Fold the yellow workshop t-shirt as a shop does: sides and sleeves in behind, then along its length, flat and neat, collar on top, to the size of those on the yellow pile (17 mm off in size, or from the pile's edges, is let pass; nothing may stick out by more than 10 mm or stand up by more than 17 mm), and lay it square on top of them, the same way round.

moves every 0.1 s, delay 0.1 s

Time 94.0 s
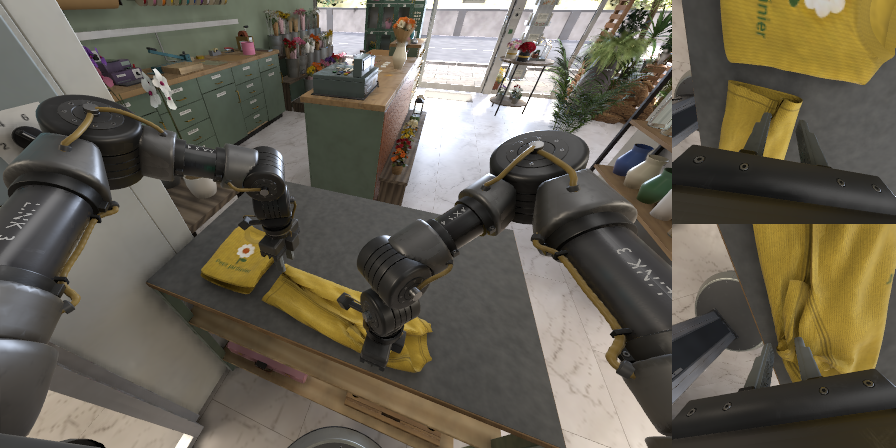C543 R521645301500600500538500592030e568546324 L465635356500600501539500592036e416537334

R500501500500500500497
hold
R500500500500500500497
hold
R500499500500500500497
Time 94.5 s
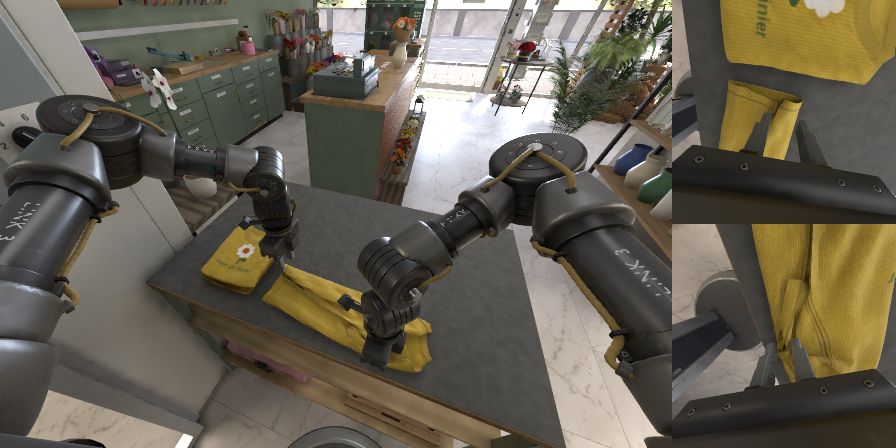C543 R522646301500600500538500592021e569546324 L465635356500600501539500592036e416537334

hold
R500500500500500500497
hold
R500500500500500500497
hold
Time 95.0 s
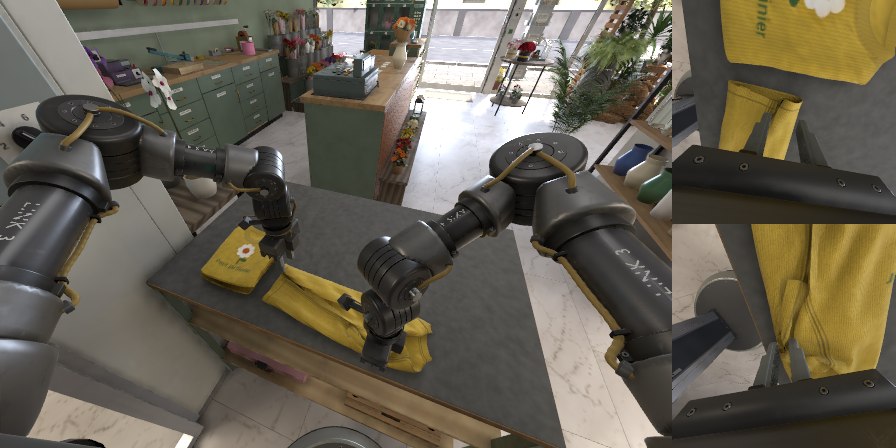C543 R522646301500600500538500592015e569546324 L465635356500600501539500592036e416537334

R500500499500500500497
R500500499
R500500500500500500497
hold
hold
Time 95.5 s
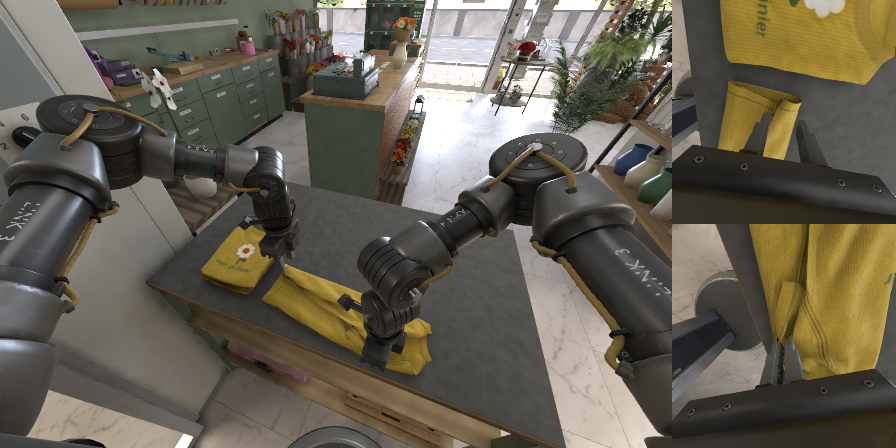C543 R521646301500600500538500592005e568546324 L465635356500600501539500592036e416537334

R501497501
R502493503
R502491505
R502491505
R502491506
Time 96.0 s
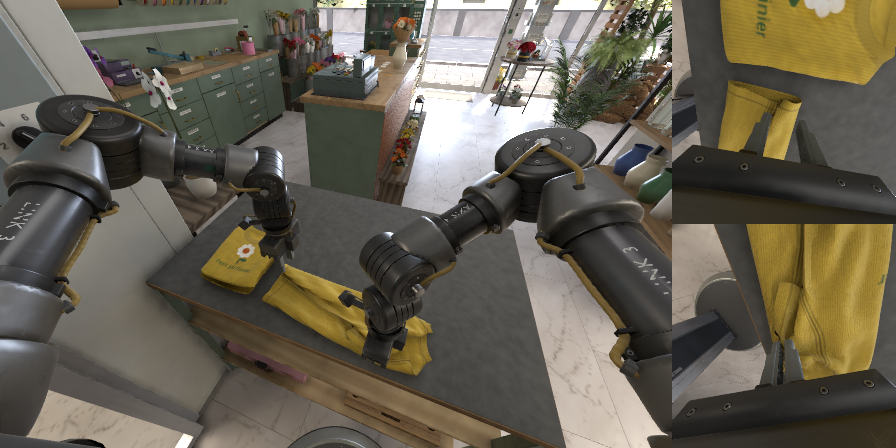C543 R522644302500600500539500592005e570544324 L465635356500600501539500592036e416537334

R503491506
R503490506499500499500
R503490507499500497500
R503490507498500496500
R503490507498500496500
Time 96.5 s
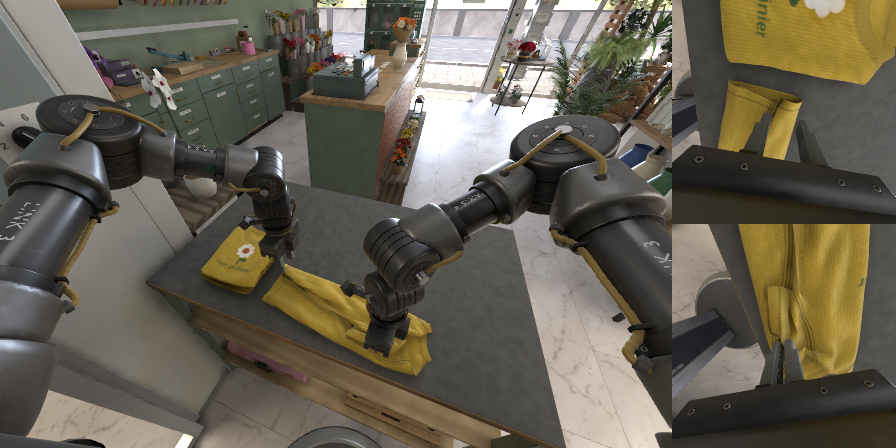C543 R523639305502600499539500592005e572540323 L465635356500600501539500592036e416537334

R504490508499500496500
R504490509499500496500
R504490509499500497500
R504490509498500497500
R505489510498500496500
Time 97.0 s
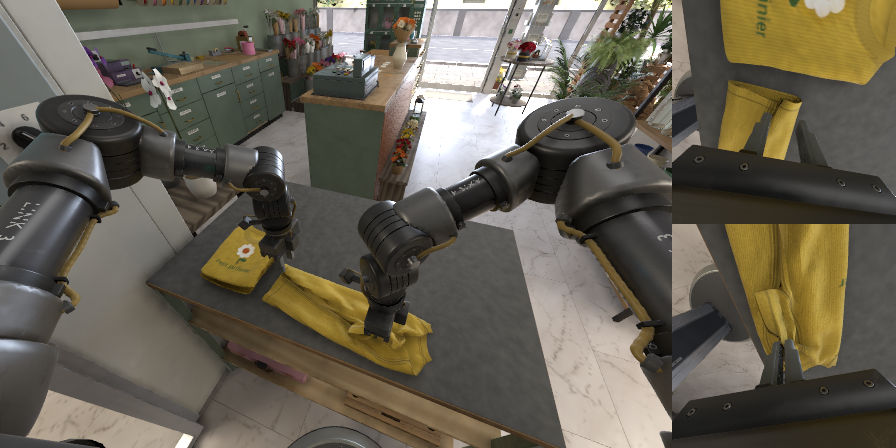C543 R525634309508600497539500592005e571535322 L465635356500600501539500592036e416537334

R505490510499500496500
R503493506
R501497503500500499500
hold
hold
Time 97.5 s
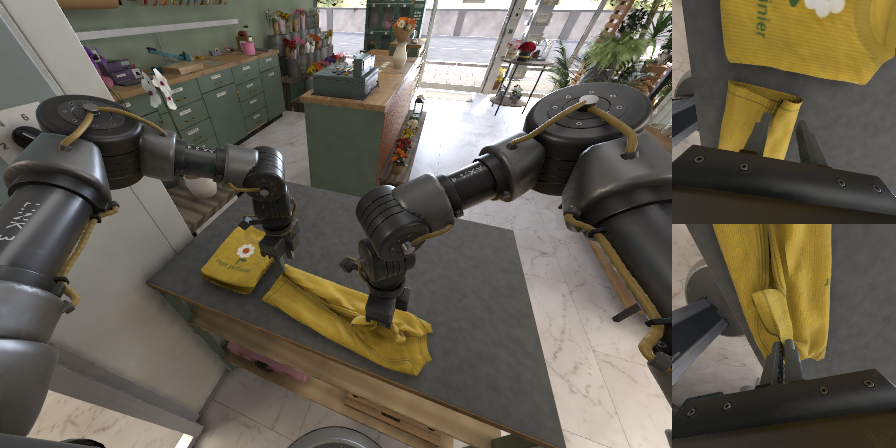C543 R527631312512599495539500592005e571531321 L465635356500600501539500592036e416537334

hold
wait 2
R502494504499500498500e496492498
R504488508498500496500
R505485512498500495500
R505486512498500495500
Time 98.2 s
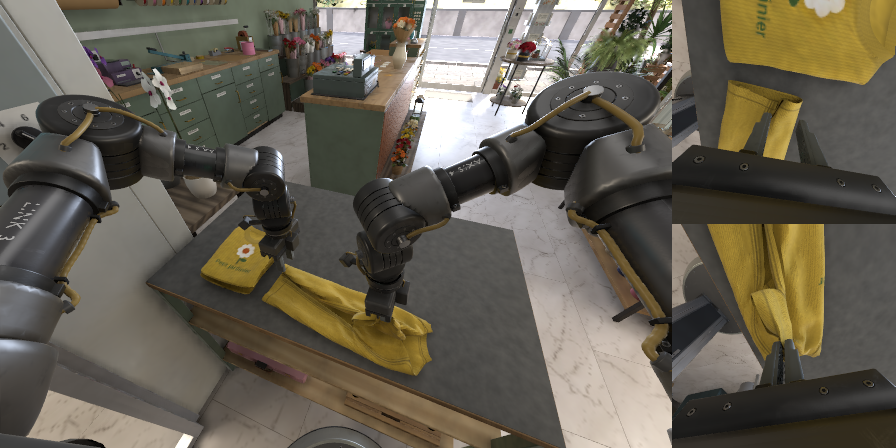C543 R528628315516599493539500592005e569529321 L465635356500600501539500592036e416537334

R505486513498500496500e493483495
R506486513498500495500e489478493
R506487514498500495500e488479493
R506488514498500495500
R506488515498500495500
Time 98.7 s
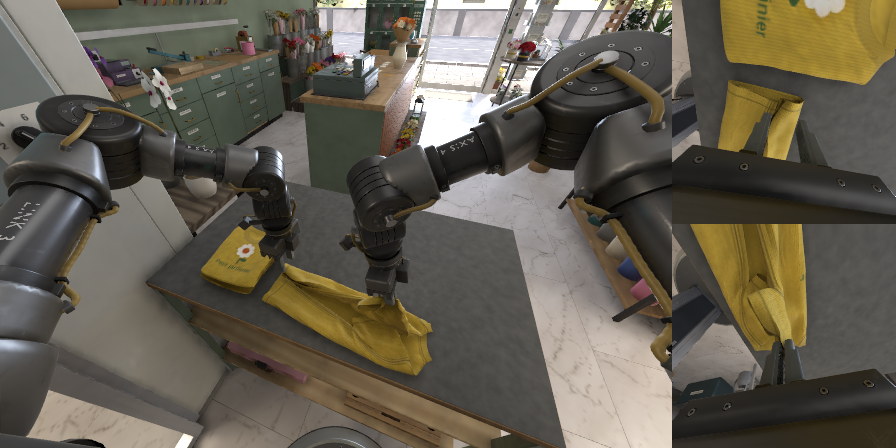C543 R530621321524597490539500592005e565521318 L465635356500600501539500592036e416537334

R507489515498500495500
R506490515499500495500
R506491515499500496500e487491496
R506491515499500497500e488487494
R507491516e493488494
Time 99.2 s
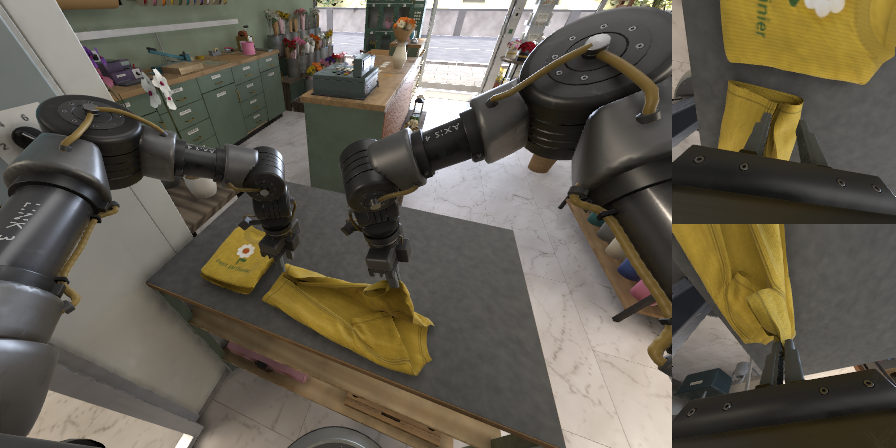C543 R533616328531594487539500592005e560517316 L465635356500600501539500592036e416538334

R508491518e498492496
R509492518
R508493519
R508494518
R507495518
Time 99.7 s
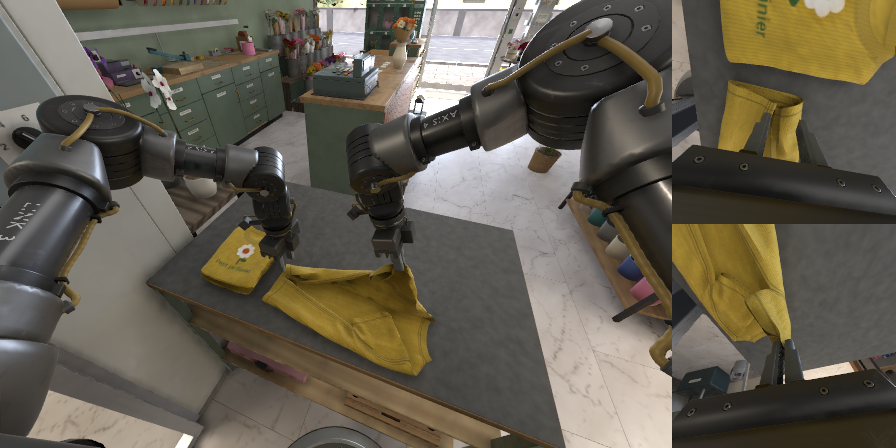C543 R537613337531594486539500592005e558513315 L465635356500600501539500592036e416537334

R507496517
R507499516
R506501515
R506503514
R506505513
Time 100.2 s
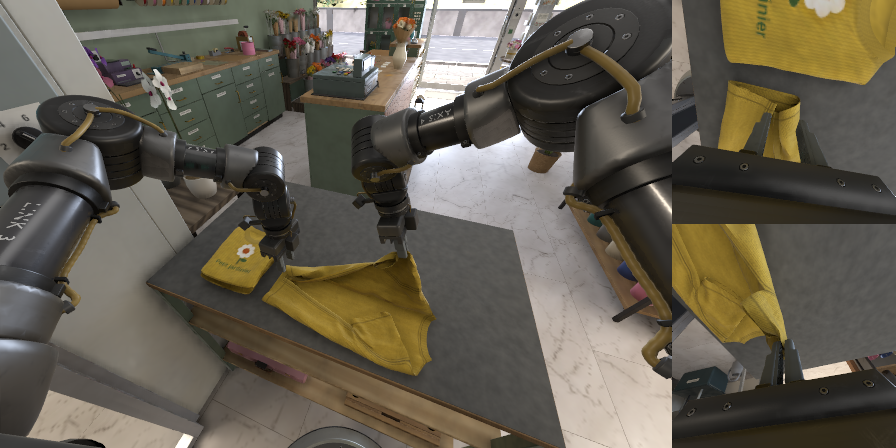C543 R540612345531594486539500592005e557514315 L465635356500600501539500592036e416537334

R506507513
R505509513
R505510512
R505511511
R504507507
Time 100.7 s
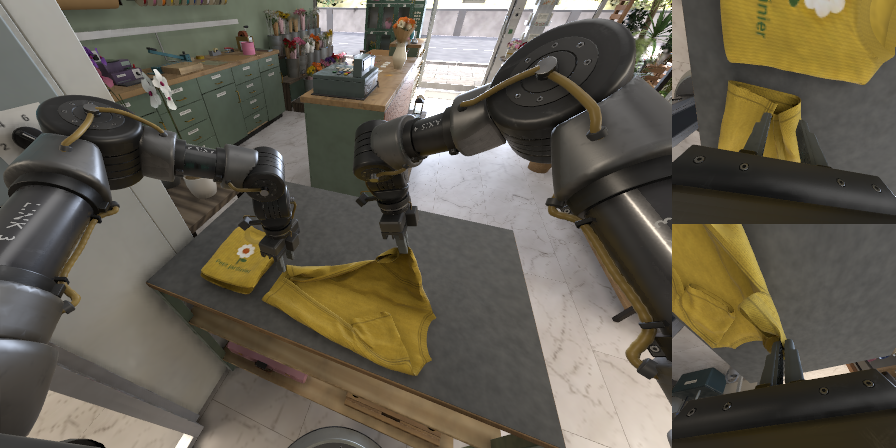C543 R543616351531594486539500592005e555519317 L465635356500600501539500592036e416537334

hold
hold
hold
hold
hold
hold
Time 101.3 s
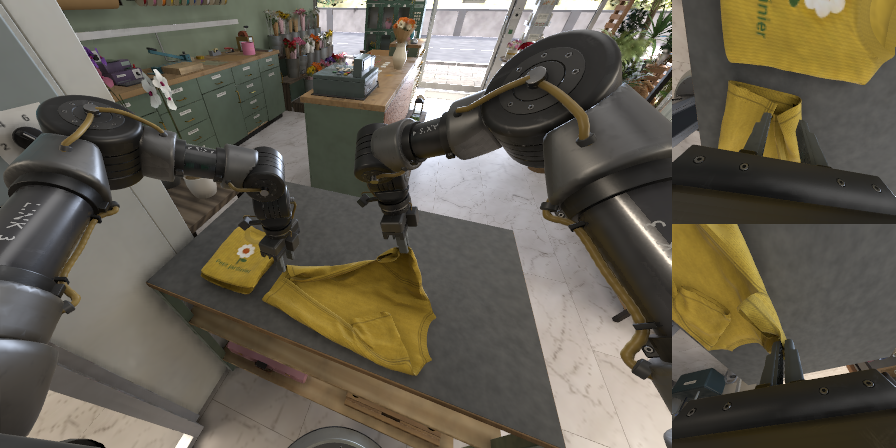C543 R544617353532594487539500592005e555520317 L465635356500600501539500592036e416537334

R500500500
L501500499500499500496
L505502499500494500500
L510505499500488500500
L513506500500485500500
L513506500500484500500
L512507500500484500500
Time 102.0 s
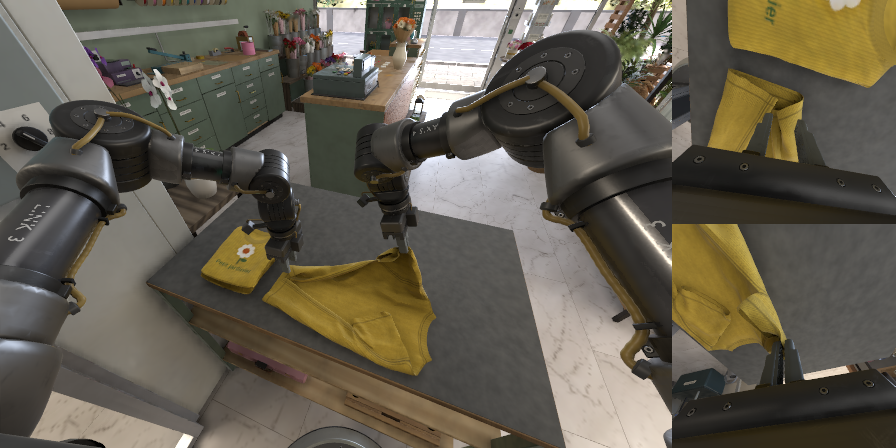C543 R544617353532594487539500592005e555520317 L468637356500600500527500596032e418540335

L509507499500484500500
L506507500500484500500
L504507500500485500500
L503508500500490500500
L501508500
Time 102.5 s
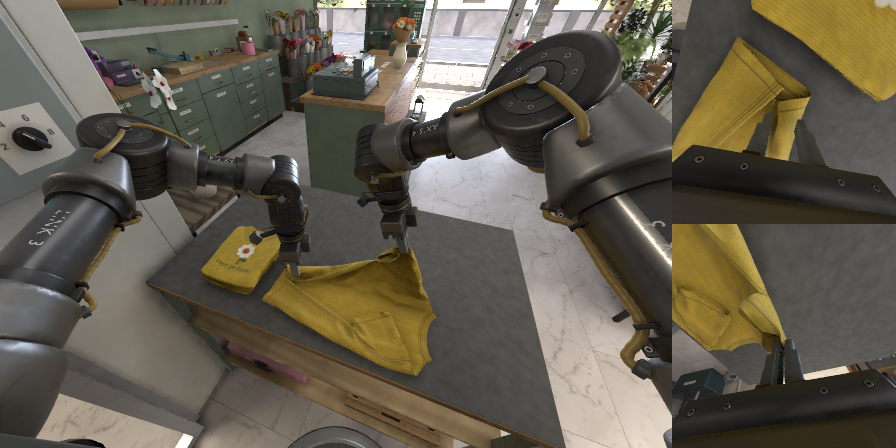C543 R544617353532594487539500592005e555520318 L472641356500600500500500600032e422544336

L500509499
L500508499
L500508500
L500509500
L500510500
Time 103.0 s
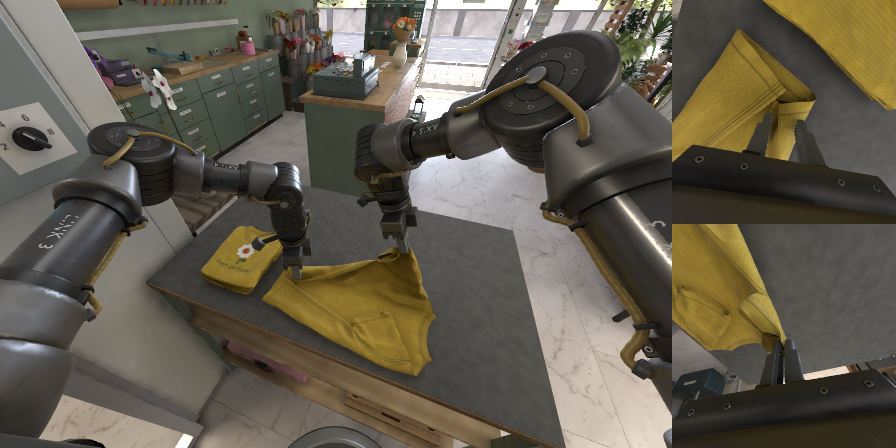C543 R544617353532594487539500592005e555520318 L472645356500600500496500600032e422547336

L500509500
L500505500
hold
hold
hold
L500500500
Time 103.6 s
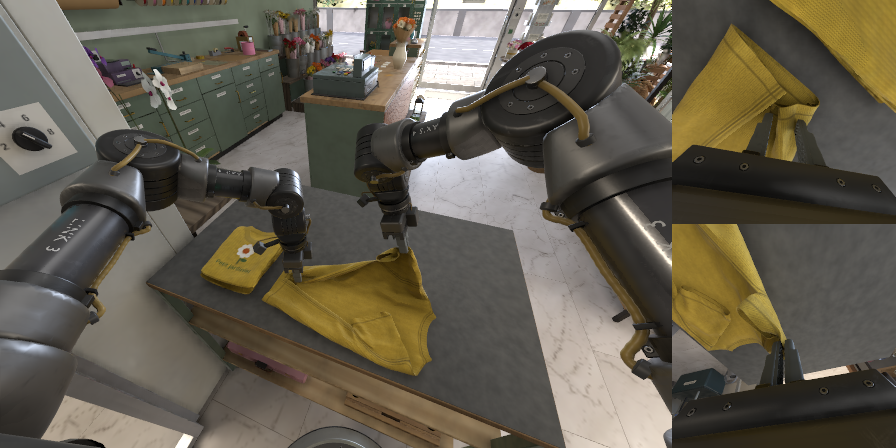C543 R544617353532594487539500592005e555520318 L472648356500600500496500600032e423550336

L500500500500500500497
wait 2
L500500500500500500497
hold
L500500500500500500497
hold
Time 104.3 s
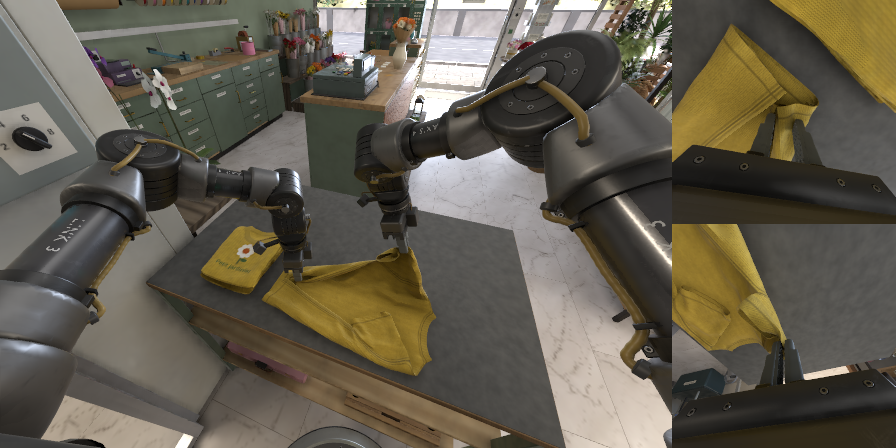C543 R544617353532594487539500592005e555520318 L472648356500600500496500600026e423550336

L500500499500500500497
hold
L500500500500500500497
hold
L500500500500500500497
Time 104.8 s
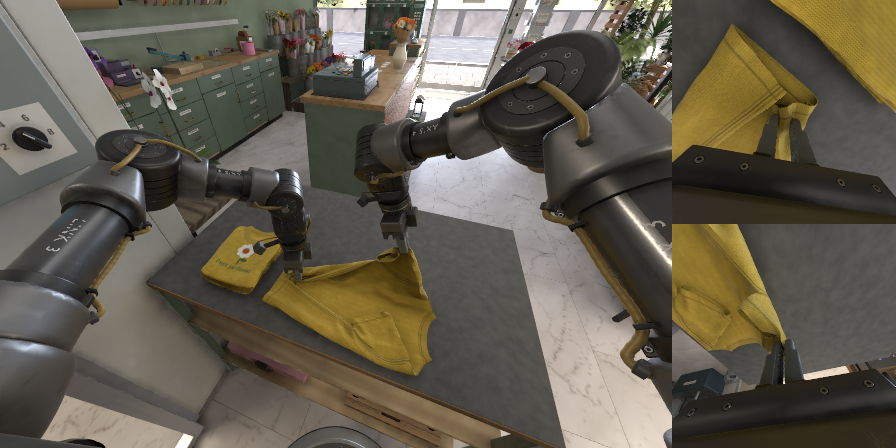C543 R544617353532594487539500592005e555520318 L472648356500600500496500600017e423550336

hold
L500500500500500500497
hold
L500500500500500500497
hold
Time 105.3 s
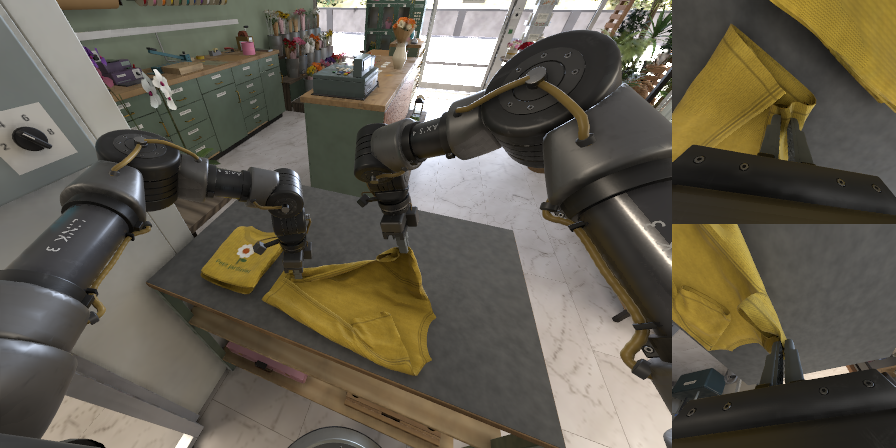C543 R544617353532594487539500592005e555520318 L472648356500600500496500600011e423550336

L500500499500500500497
hold
hold
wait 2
L500500500501500500507
hold
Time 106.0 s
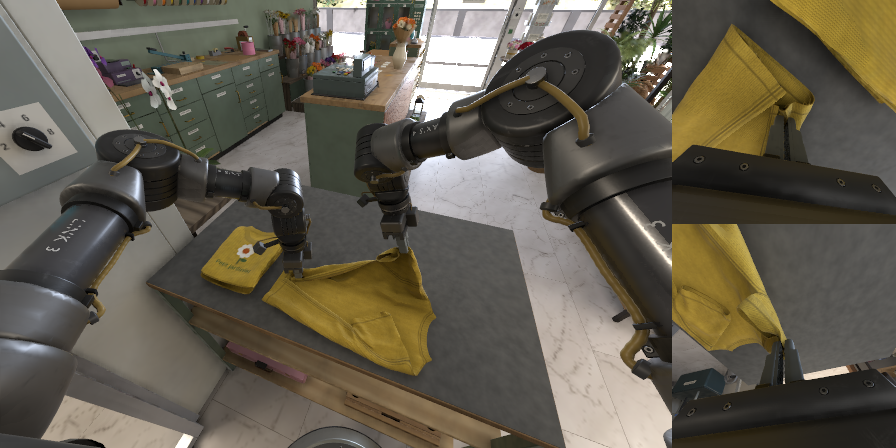C543 R544617353532594487539500592005e555520318 L472648356500600500496500600004e423550336

hold
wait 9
L499498502498503500500
L499496504496506501500
L499495506495508502500
R500500500 L499496506495508502500
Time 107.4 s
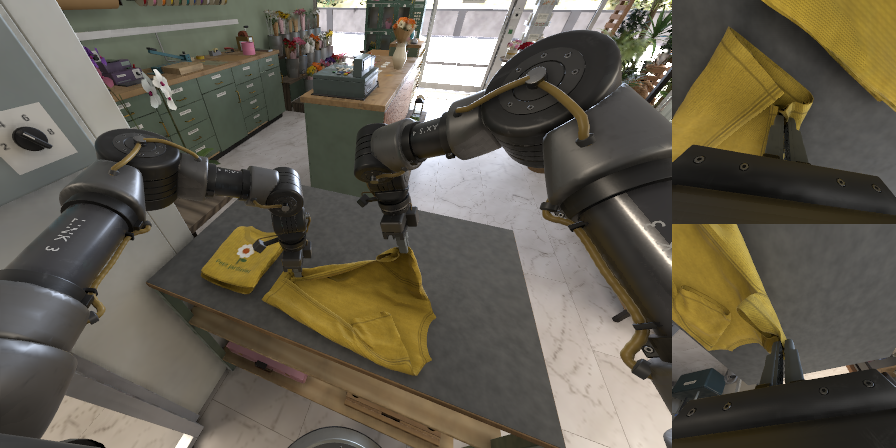C543 R544617353532594487539500592005e555520318 L472647357499600498500502600004e423549336

L499496506495508501500
L498497506495509501500
L498498507495509502500
L498499507495508502500
L499499507495507501500
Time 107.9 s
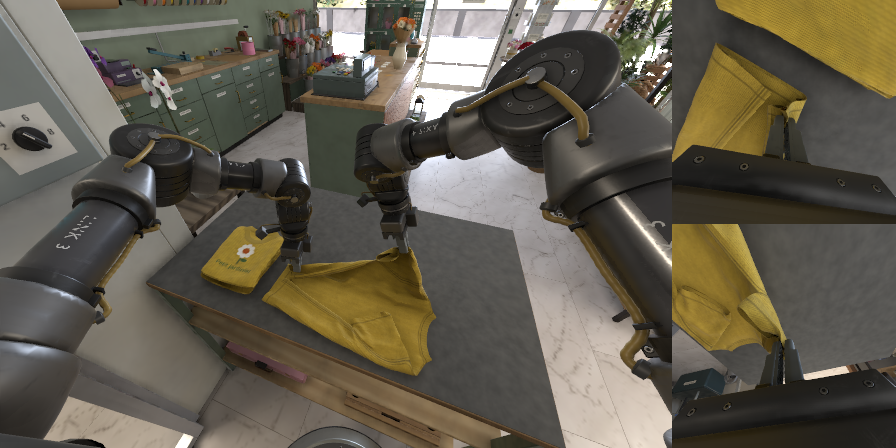C543 R544617353532594487539500592005e555520318 L472646360496599490514510598004e429548337

L499500506494507501500
L498501506494506501500
L498501507494506501500
L498501508494506501500
L499502508494506501500
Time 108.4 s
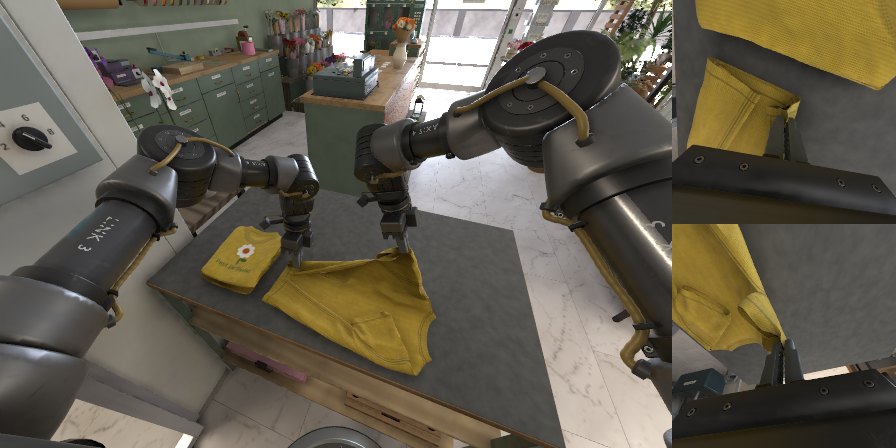C543 R544617353532594487539500592005e555520318 L471646363493598481525520595004e437549337

L499503507494506502500
L499503507494506502500
L498503507494506502500
L499503508494505501500
L500502506497504500500
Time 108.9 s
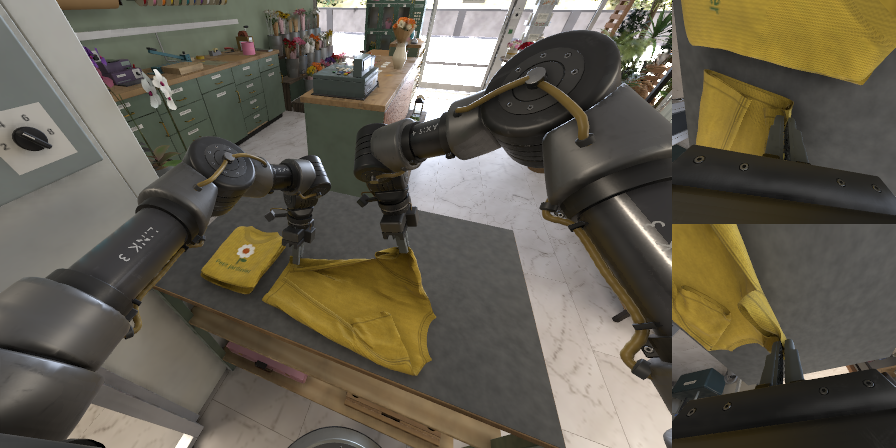C543 R544617353532594487539500592005e555520318 L470647367488595471534531589004e452554336

L501500503499502500500
hold
hold
hold
hold
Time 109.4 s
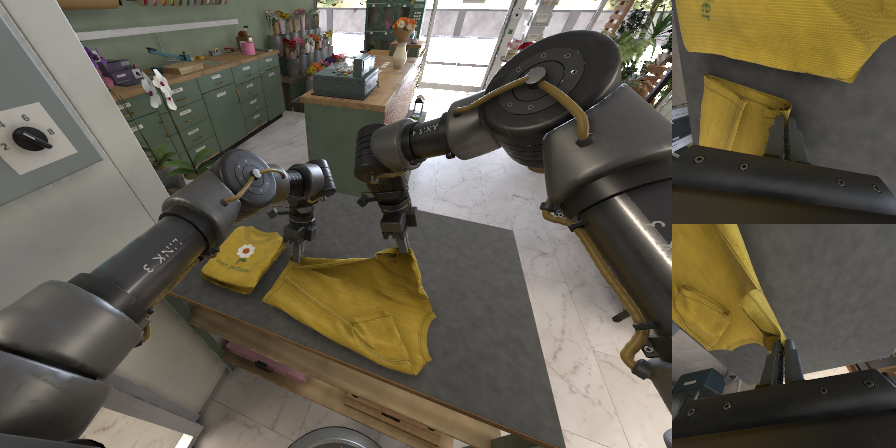C543 R544617353532594487539500592005e555520318 L470647368487594469536534587004e459557334

hold
hold
L500501501504500498500
L500501503509500496500
L501500504512500495500
L501500505513500495507
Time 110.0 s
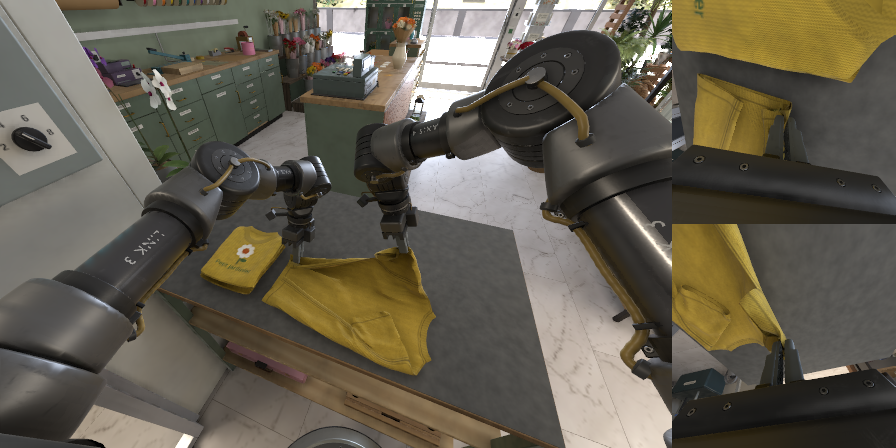C543 R544617353531594487539500592005e554520318 L470648369489596476537527589004e452555336

L502500505512500495500
L502500505512500495500
L502501504512500495500e469492500
L501501504512500495500
L500500502507500496500
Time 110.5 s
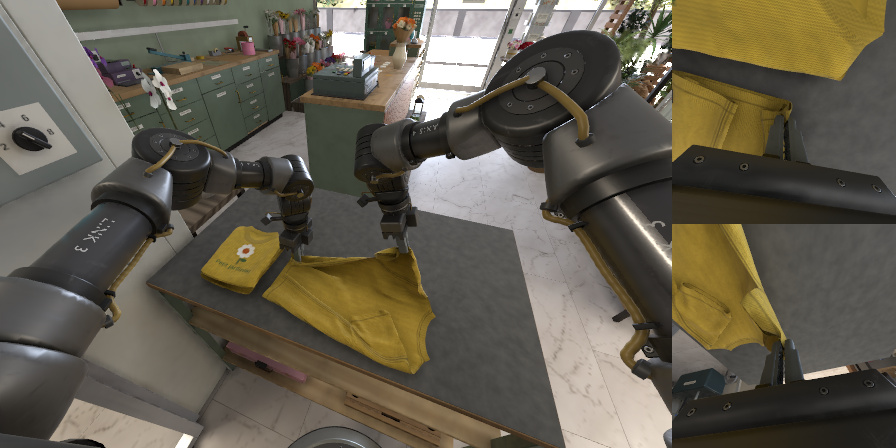C543 R544617353531594487539500592005e555520318 L471648371497600496539505592004e434550337

L500500501503500498500
hold
hold
hold
hold
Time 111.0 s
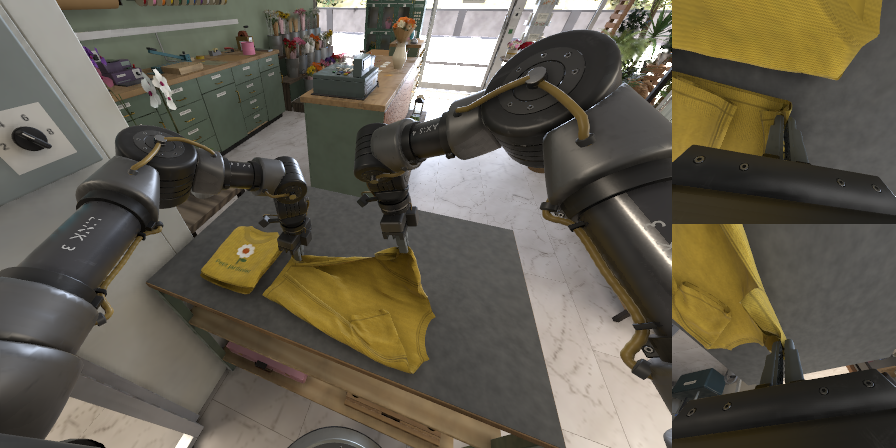C543 R544617353531594487539500592005e555520317 L471648371500600500539500592004e429549337

L500501500500500500518
hold
hold
hold
hold
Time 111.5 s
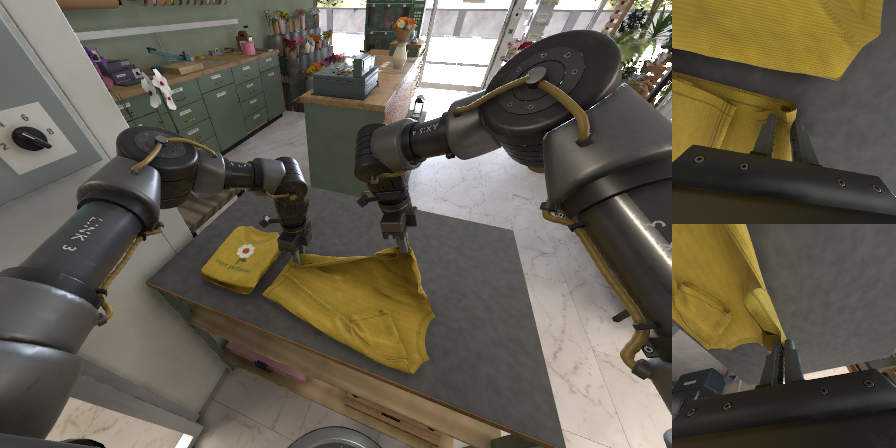C543 R544617353532594487539500592005e555520317 L471648371500600500539500592022e429549337

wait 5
L500499500
L500497499
L500496499
L499494498
L499493498
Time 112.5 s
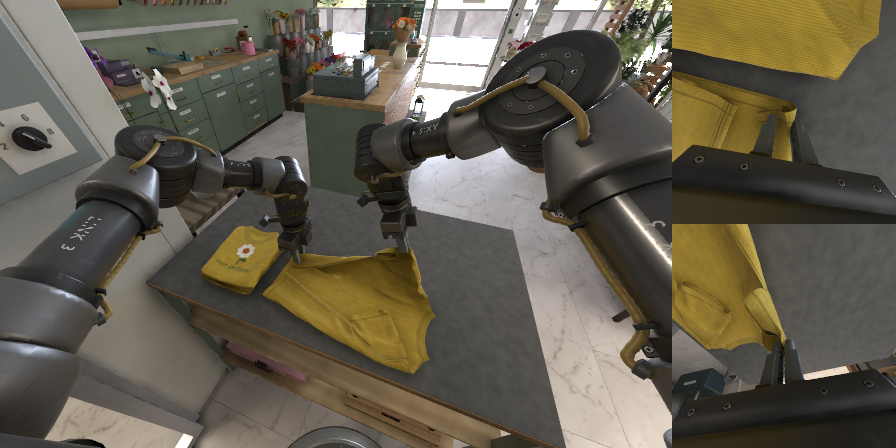C543 R544617353532594487539500592005e555520317 L471647371500600501539500592022e429548337

L500492497
L501492496
L502491494
L503489493
L503488492
